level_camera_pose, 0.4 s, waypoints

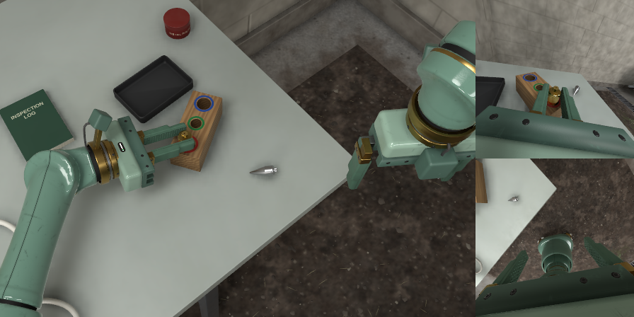R 221 568 285, 0 100 0, 99 0 11, 110. L -73 732 432, 88 19 44, 45 -1 -89, 23. Camera 1608, 2 88 47, 100 -3 0
R555642321500600500599500511110 L482683358588519544545499411023

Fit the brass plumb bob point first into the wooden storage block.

L482686358588519544545499411000
